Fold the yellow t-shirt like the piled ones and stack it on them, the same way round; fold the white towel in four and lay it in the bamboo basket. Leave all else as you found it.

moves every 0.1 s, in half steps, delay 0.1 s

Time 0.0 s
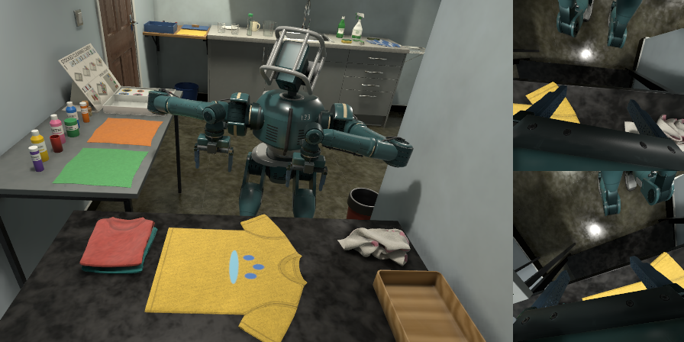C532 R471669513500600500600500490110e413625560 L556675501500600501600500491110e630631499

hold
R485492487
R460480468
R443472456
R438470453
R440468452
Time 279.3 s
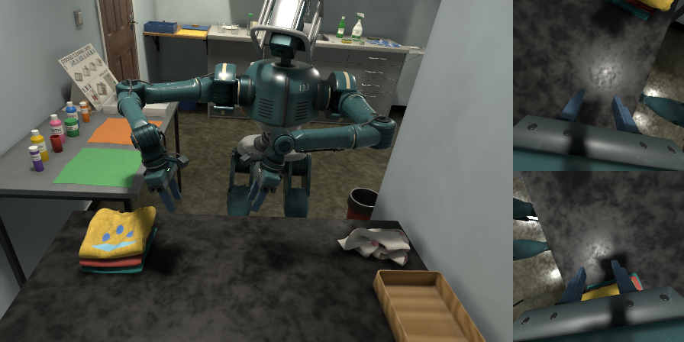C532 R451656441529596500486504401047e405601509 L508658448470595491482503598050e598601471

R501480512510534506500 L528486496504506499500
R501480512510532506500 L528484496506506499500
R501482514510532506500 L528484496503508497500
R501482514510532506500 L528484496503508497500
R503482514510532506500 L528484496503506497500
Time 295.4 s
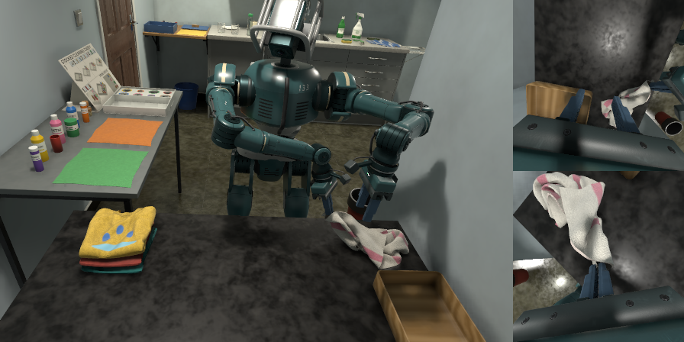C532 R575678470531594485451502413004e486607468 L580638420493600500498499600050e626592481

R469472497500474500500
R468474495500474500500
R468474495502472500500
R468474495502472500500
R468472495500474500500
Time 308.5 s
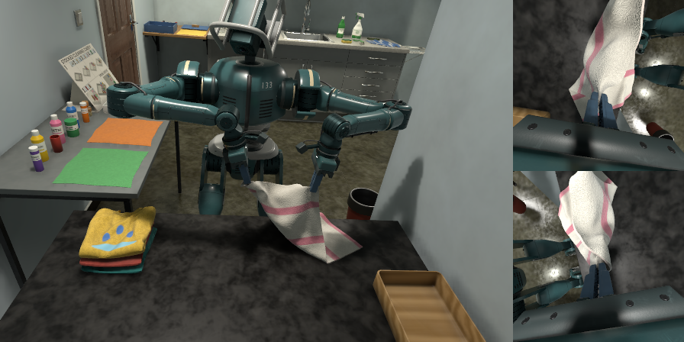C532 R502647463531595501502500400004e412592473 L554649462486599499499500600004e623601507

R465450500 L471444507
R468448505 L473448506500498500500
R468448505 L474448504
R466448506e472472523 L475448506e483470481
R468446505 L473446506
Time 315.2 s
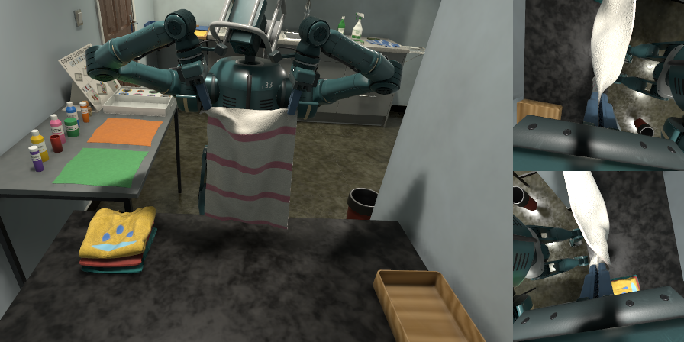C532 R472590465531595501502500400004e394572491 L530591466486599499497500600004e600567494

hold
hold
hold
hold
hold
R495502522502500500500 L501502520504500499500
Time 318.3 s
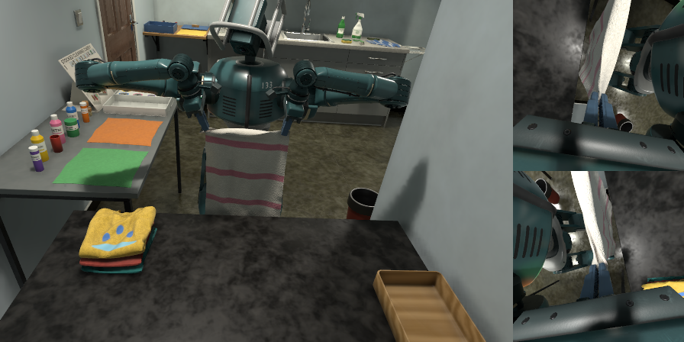C532 R467622498530593520503521402004e378586502 L531622499485597520497479598004e613579499

R500502457496500499500 L502500456496500499500
R500500457496500499500 L500500457494500499500
R502500456496500501500e508492490 L500502457
R502500456494500501500e508492490 L502502456496500501500
R502504454494500499500 L502504454494500499500
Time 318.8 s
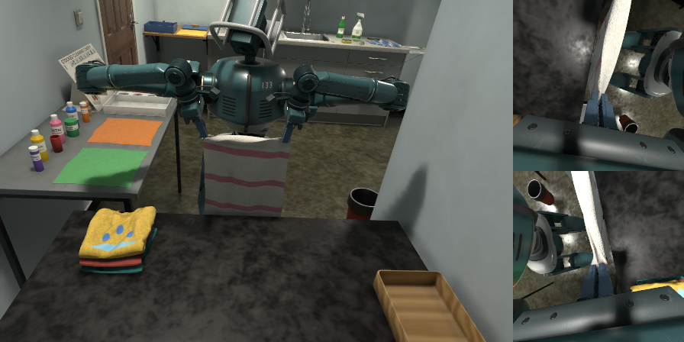C532 R467622486530594516503516401004e380586499 L531623487485598516498483599004e611581497

R502508454494500499500 L502508454492500500500
R501510452494500499500 L501510452494500499500
R501510452494500499500 L503510452494500499500
R501510452494500499500 L501510452494500499500e492496494
R501512452492500500500 L502510454492500500500e495498495
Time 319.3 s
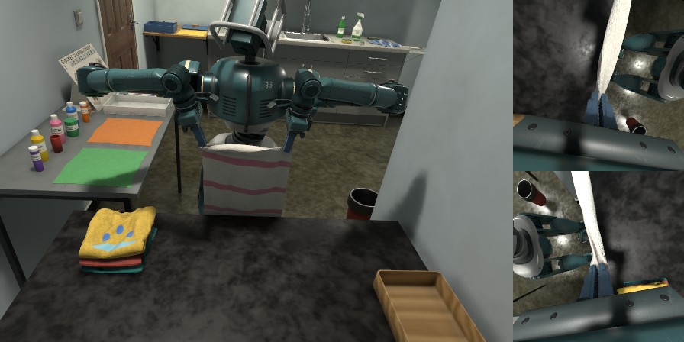C532 R467625473531594511503511401004e383588496 L532626475486598511498489599004e610582494

R501516452492500500500 L502514454492498500500
R502520454492500500500 L502520454492498500500
R500522457492500500500 L500524457492500500500
R500522457492500500500 L500524457492500500500
R500522457490500500500 L500522457490500500500
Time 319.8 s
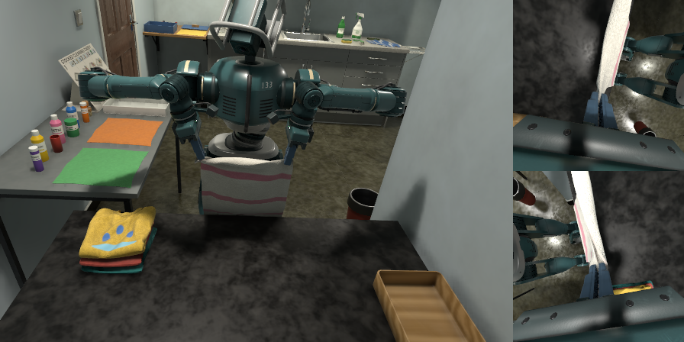C532 R467630461531595505503504400004e385590493 L532631463486599504497496600004e608585492

R503524458490500500500 L502524456490500500500
R501526461492500500500 L503526458492500500500
R502530463494500499500 L502528463494500499500
R500530463494500499500e506508492 L500530465492500500500
R502530465492500500500e508502492 L500530465492500500500
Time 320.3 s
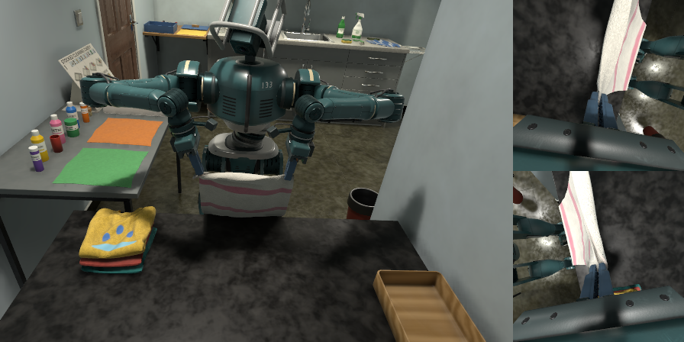C532 R468638451531595499503498400004e387593490 L532638453486599497497502600004e606588489

R502530465492500500500e506508492 L502530465492500500500
R502530465492500500500 L502530465494500499500
R501530467 L501532467494500499500
R499530469496502499500 L501532469
R500532471496500499500 L502530471496500501500
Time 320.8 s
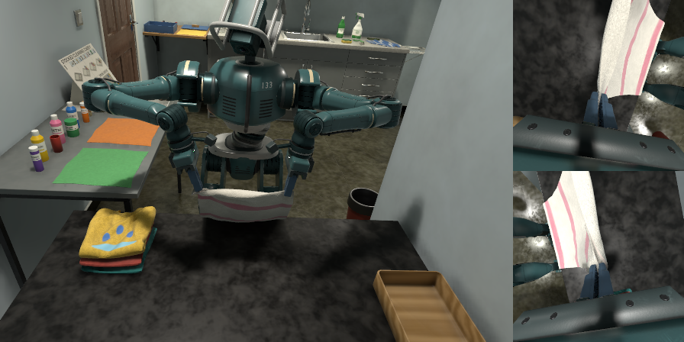C532 R468646442531595494503493400004e389596488 L532647444486599492498507600004e604592487

R502530473496500499500 L502530473496500501500
R502530473496500501500 L500530473496498499500e492504494
R500528473 L500530473496498499500
R500520484498500500500 L500518482
hold
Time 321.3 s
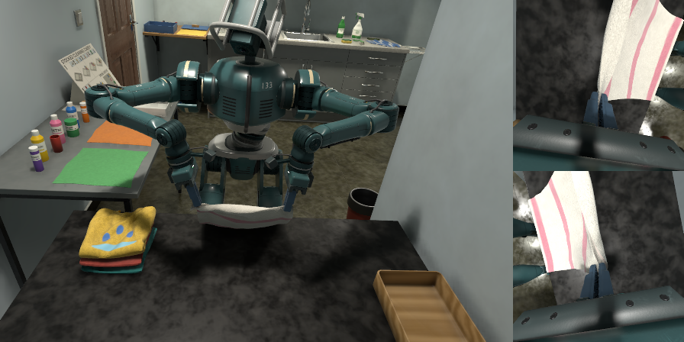C532 R468653436531595492503491400004e391599486 L533654438487599490497510599004e603594485

hold
hold
hold
hold
R500498500 L500498500498502500500
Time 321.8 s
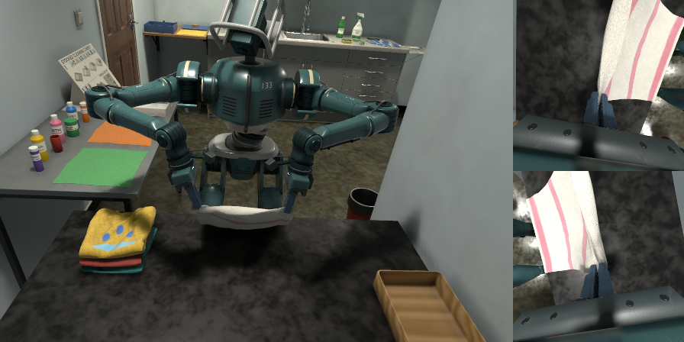C532 R468654436531595491503490401004e391600486 L533654438486599490497510599004e602595485

hold
R500498500
hold
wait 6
R500500490498500498500 L502502489
R499502480496500499500 L502502481498500498500
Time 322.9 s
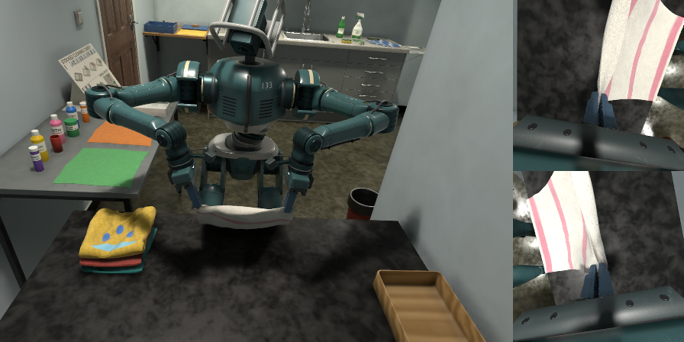C532 R468653436531595491503490401004e391599486 L533654438486598489498511599004e603595485

R501504475 L501504475496500499500
R499504478496500501500 L501504475
R499502478496502501500 L503502477496500501500
R501502475496502499500 L503502477496500501500
R501504475496500499500 L502504475496500499500
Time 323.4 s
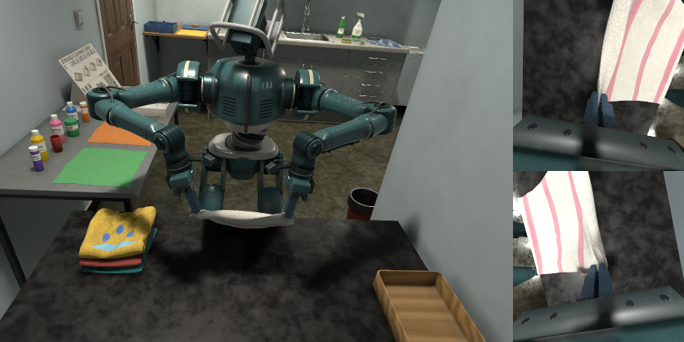C532 R468654430531594489502487401004e393600484 L533655432486598487498513599004e601595484

R501506475496500501500 L501506475496500499500
R500508473496500501500 L501506475
R501506475 L501506477496500501500
R501504485 L501504485
hold
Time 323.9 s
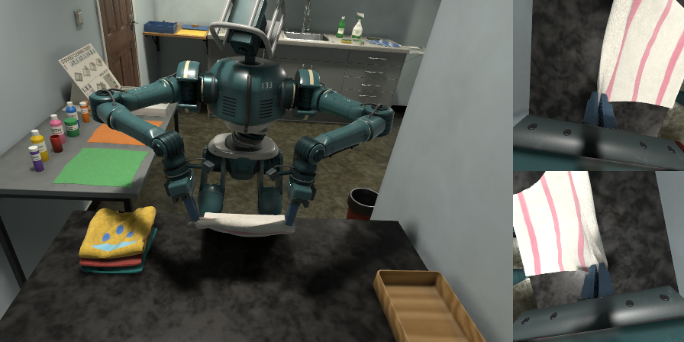C532 R468656423531594486502485401004e396601482 L533657425486598484498516599004e598597482

R500500500498500500500
hold
hold
hold
hold
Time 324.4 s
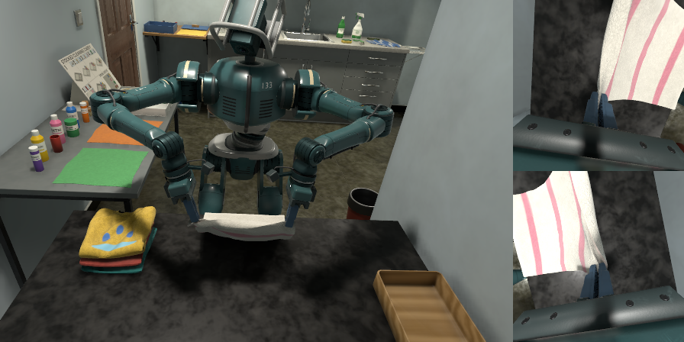C532 R468656423531594486502484401004e396601482 L533657425486598484498516599004e598597482

hold
hold
hold
hold
hold
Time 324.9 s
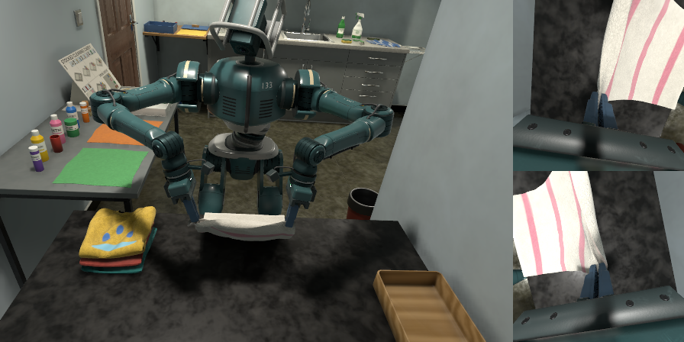C532 R468656423531594486502484401004e396601482 L533657425486598484498516599004e598597482

hold
hold
hold
hold
hold
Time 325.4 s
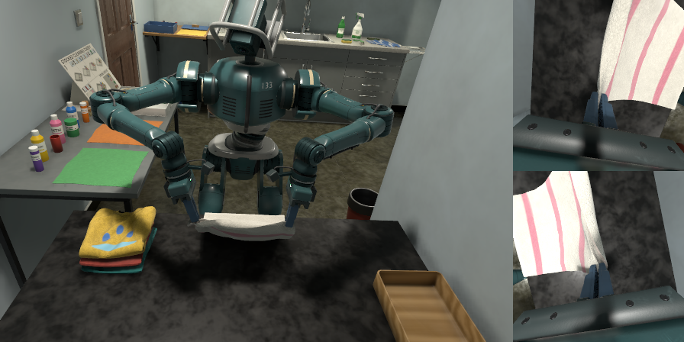C532 R468656423531594486502484401004e396601482 L533657425486598484498516599004e598597482

hold
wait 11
R500500492 L501500494
R500500484 L499500488
R499500480498500500500 L501500485
R499498478 L501500487498500498500
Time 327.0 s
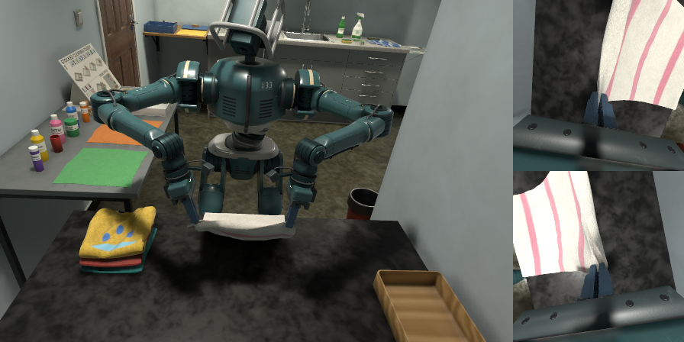C532 R468656421531594486503484401004e397601481 L533657423486598484498516599004e597597482

R501498477 L501498487
R501500479498500498500e511494493 L501500487
R501500479 L501500487498498500500
R500498482 L500500490
R500500490498500500500 L500500492498500500500
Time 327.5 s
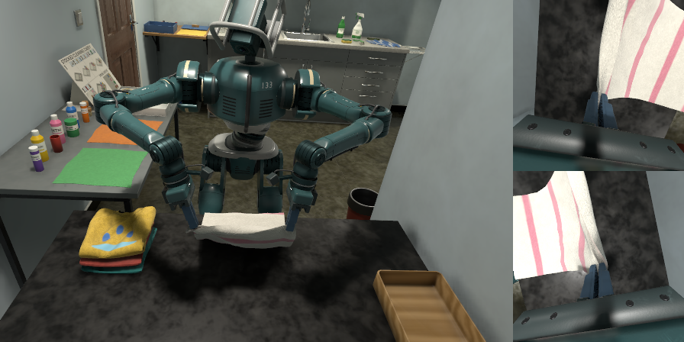C532 R468656416532594485502483401004e400601479 L533657420487598483497517599004e596597481

R499500496
hold
hold
hold
hold
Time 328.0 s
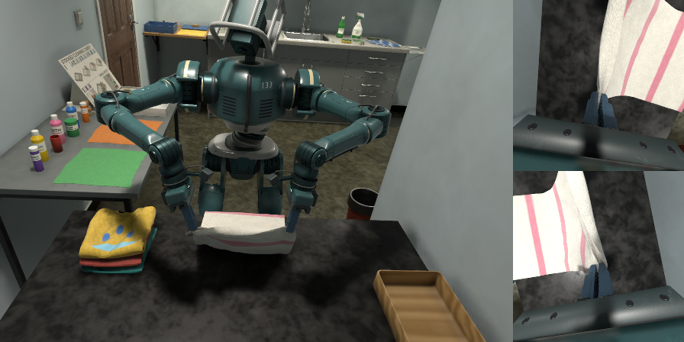C532 R469656415532594484503482402004e400601479 L533657419486597482497517598004e596597481

hold
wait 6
R499502521498500500500 L500500518498500498500
R500502543496500501500 L500502537496500499500
R498502554494500499500 L500502545494500499500
R499502551 L502502543
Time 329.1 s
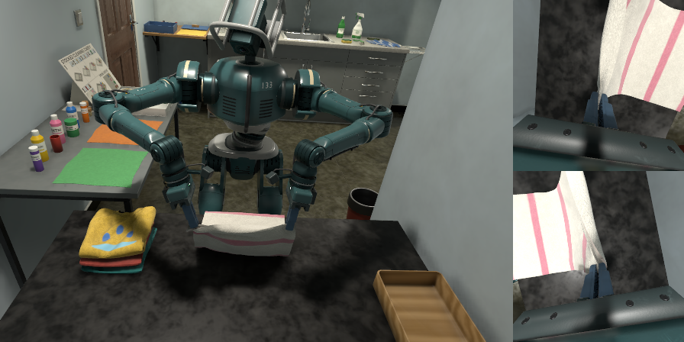C532 R468656419531593483503481402004e397601481 L533657423487597481498519598004e598597482

R499504548496500501500 L501504539496500501500
R500504543494500501500 L502504534494500499500
R499502541494500499500 L502504534494500499500
R499504541494500499500 L501502533494500499500
R499504541494500499500 L501502533494500499500
